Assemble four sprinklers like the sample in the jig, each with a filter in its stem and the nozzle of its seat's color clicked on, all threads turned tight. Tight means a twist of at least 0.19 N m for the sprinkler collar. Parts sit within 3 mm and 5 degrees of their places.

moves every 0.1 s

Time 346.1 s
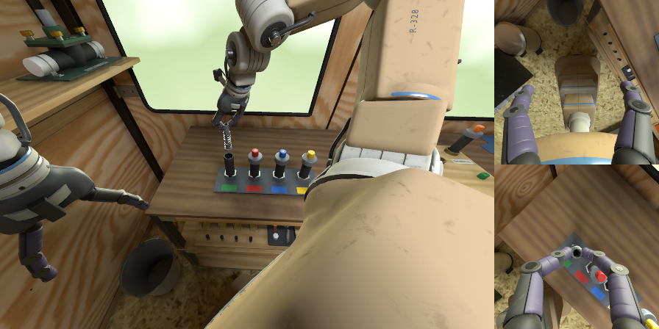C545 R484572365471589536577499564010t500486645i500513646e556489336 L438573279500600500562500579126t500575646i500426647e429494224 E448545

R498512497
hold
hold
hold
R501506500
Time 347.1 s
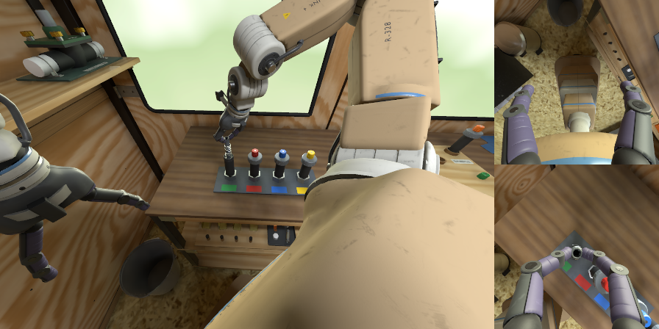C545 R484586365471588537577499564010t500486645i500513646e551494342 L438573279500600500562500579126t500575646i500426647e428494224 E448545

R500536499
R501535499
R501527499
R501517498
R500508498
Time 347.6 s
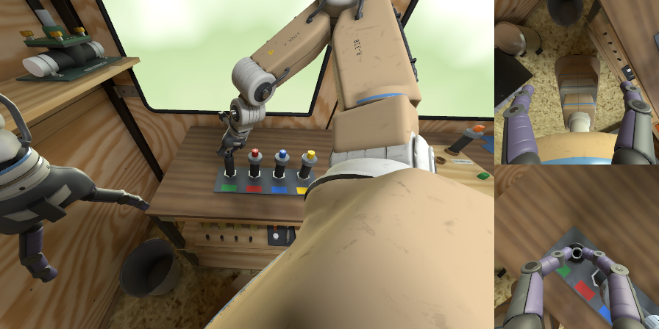C545 R484600365471588537577499564010t500486645i500513646e545501347 L438573279500600500562500579126t500575646i500426647e428494224 E448545

hold
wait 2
Rt500508497i500488495
R500498499t500503499i500496499
R500497499t500499500i500501500
R501495498t500497500i500503500
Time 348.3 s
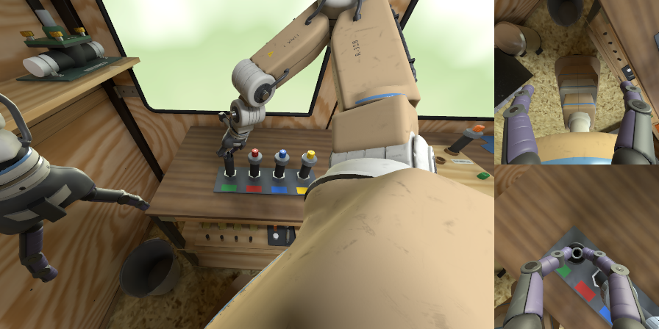C545 R484600365470588537577499564012t500485646i500514646e545502348 L438573279500600500562500579126t500575646i500426647e428494224 E448545

R501487498t500495500i500505500
R503477499t500482500i500518500
R516469502499503499500t500472500i500528500
R532469506498507498500t500476500i500525500
R546478509497510497500i500515500
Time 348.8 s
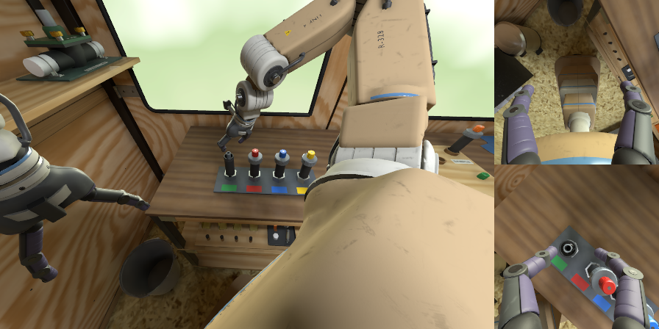C545 R491589366473589537580500560063t500459646i500539647e556497344 L438573279500600500562500579126t500575646i500426647e429494224 E448545

R554489510496511497500
R557496509495512497500
R558498507495512497500
R557499505496511496500e541520488
R558499504496512496500e537511481
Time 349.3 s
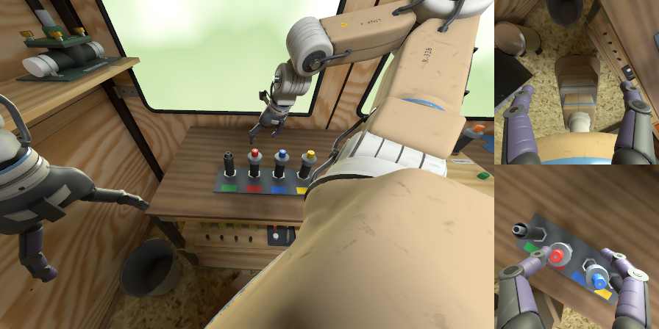C545 R518587371482593534590501544073t500454646i500544647e581507339 L438573279500600500562500579126t500575646i500426647e428494224 E448545

R559498503495512496500e533503475
R560498502495512497500e529498470
R559499501495512497500
R560499501495512497500
R558498501495512498500
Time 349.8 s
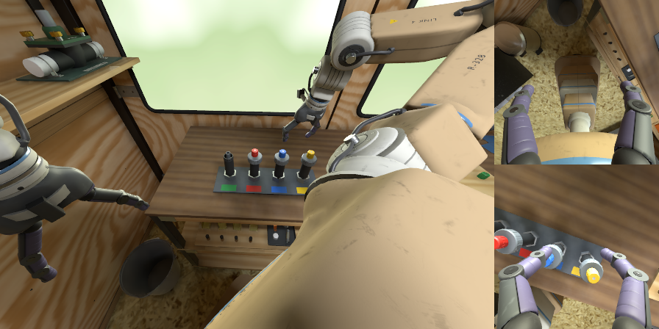C545 R549587373492596527597501525073t500454646i500544647e596507323 L438572279500600500562500579126t500575646i500426647e428494224 E448545

R557498500495512498500
R557498500495511498500
R558498499495511499500
R559498499495511499500
R558498499495511499500
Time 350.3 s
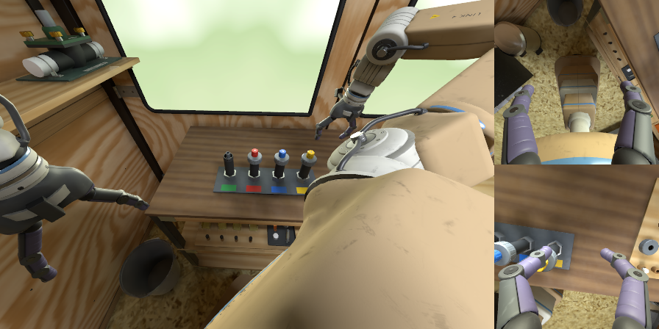C545 R579587373498598519600501505073t500454646i500544647e601504311 L437572279500600500562500579126t500575646i500426647e428494224 E448545

R557498499495512499500
R557498499495512499500
R557498499495511499500
R557499499495511500500
R557499499495511500500
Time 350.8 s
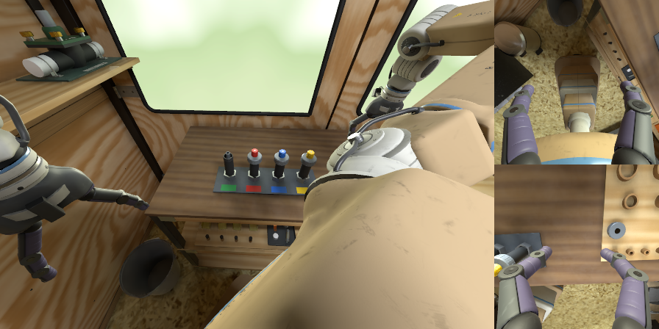C545 R609587373500600509599501484073t500454646i500544647e600504313 L437572279500600500562500579126t500575646i500426647e428494224 E448545

R556501499495511500500
R552511500496510500500e489516534
R547524500497509500500e491524535
R537538499497507500500e498534527
R525547499498505499500e504542519
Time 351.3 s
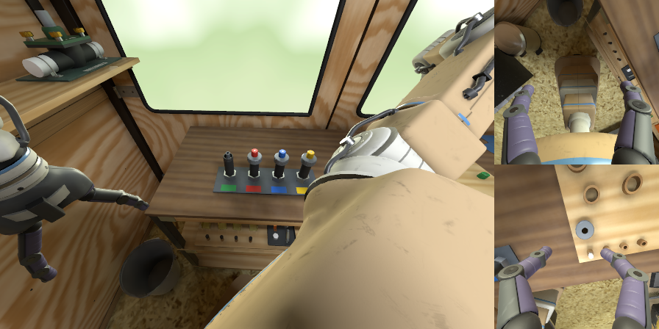C545 R634597373499600501595502468073t500454646i500544647e596514328 L437573279500600500562500579126t500575646i500426647e427494224 E448545

R513552499
R505553500500501499500
R500543500
R498531500
R498515499
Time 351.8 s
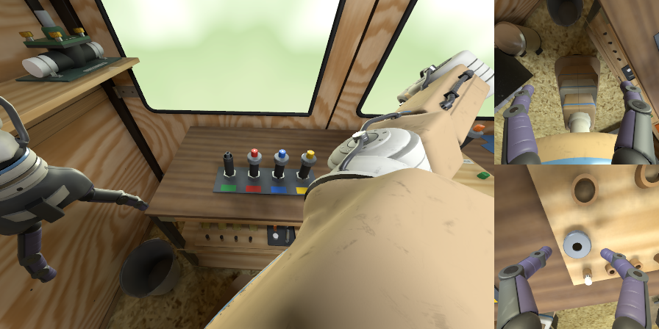C545 R638620373499600500594501465073t500454646i500544647e598530331 L437573279500600500562500579126t500575646i500426647e427494224 E448545

hold
hold
hold
hold
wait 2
R498498498
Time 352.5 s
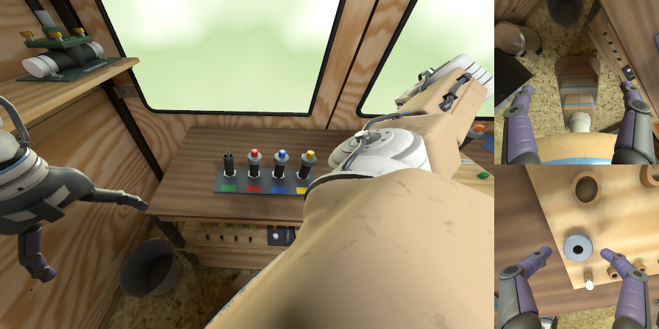C545 R638622373500600500594500465073t500454646i500544647e599531332 L437573279500600500562500579126t500575646i500426647e427494224 E448545

hold
hold
hold
R500506496t500502500i500498500
R501514494t500506500i500491500
R501518494t500502500i500498500
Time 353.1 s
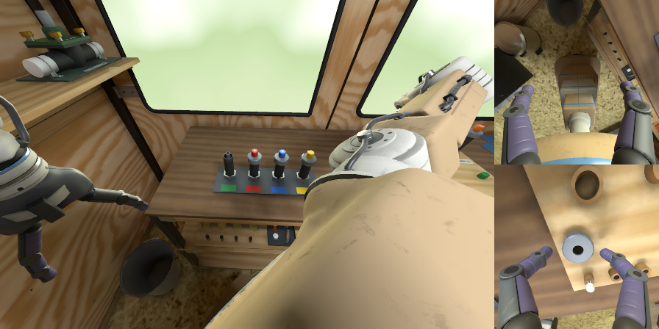C545 R638625372500600500594500466069t500457646i500542647e599532331 L437573279500600500562500579126t500575646i500426647e427494224 E448545

R500515497t500507500i500491499
R499508498t500501500i500499500
Rt500505500i500493500
Rt500499500i500503500
R500498498i500503500
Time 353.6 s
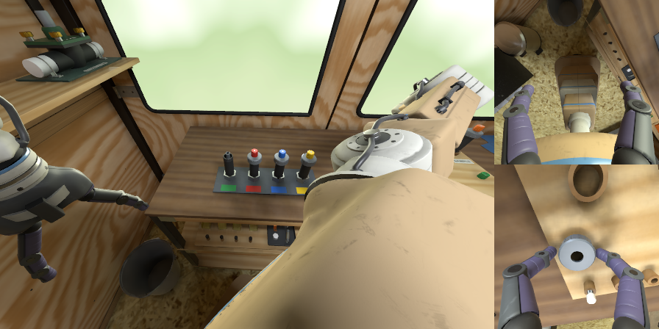C545 R638629372500600500594500465057t500462646i500536646e599535331 L437573279500600500562500579126t500575646i500426647e427494224 E448545

hold
hold
Rt500505500i500495500
Ri500495500
Rt500505500i500495500
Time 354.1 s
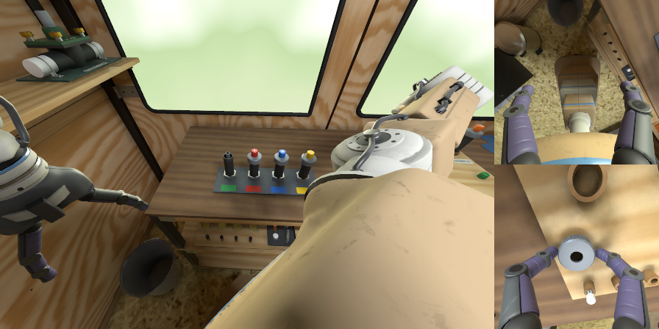C545 R638630372500600500594500465054t500464646i500535646e599535331 L437573279500600500562500579126t500575646i500426647e427494224 E448545

Rt500505500i500495500
Rt500505500i500495500
Rt500505500i500495500
Rt500503499i500494499
Rt500509498i500485497
Rt500515496i500476493
Rt500516496i500475493
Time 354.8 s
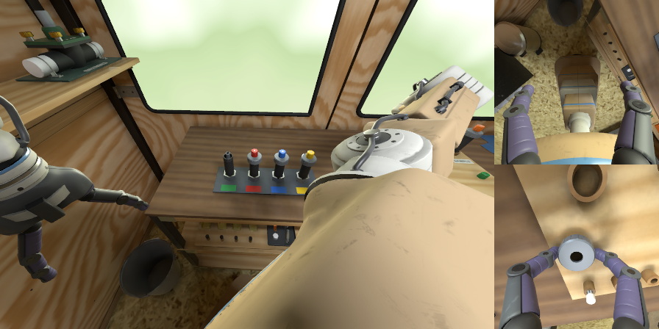C545 R638630372500600500594500465047t500468646i500531646e599535331 L437573279500600500562500579126t500575646i500426647e427494224 E448545

R499496498t500518495i500475492
R499486498500501500500i500475493
R499474497
R499458498
R498448498
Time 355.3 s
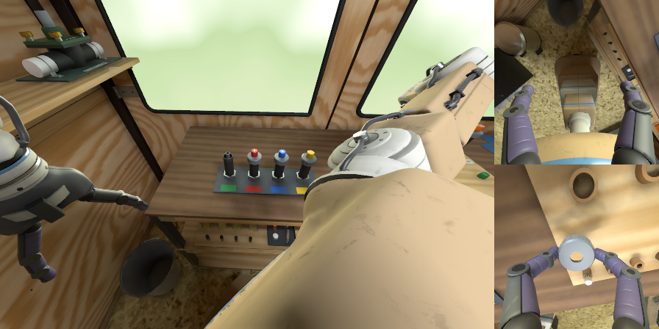C545 R638617372500600500594500465046t500468646i500531646e599528330 L437573279500600500562500579126t500575646i500426647e427494224 E448545

R493444498500498500500
R485446498500496500500
R473452497500492501500
R461458497500489501500
R453469497499487501500
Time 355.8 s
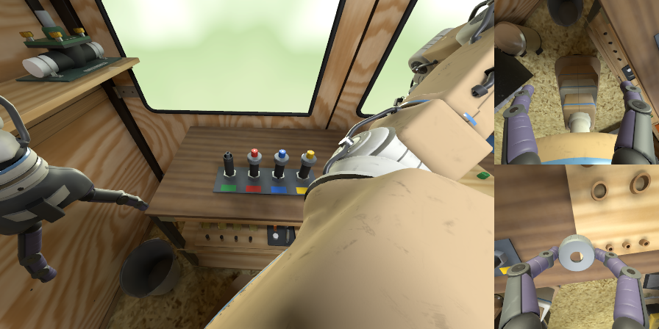C545 R625593371501600501597499477046t500468646i500531646e595506323 L437573279500600500562500579126t500575646i500426647e427494224 E448545

R447478496499485501500
R444486496499484502500
R443491496500484502500e495487491
R442495496500483501500e497493495
R443498496500483501500e496496500
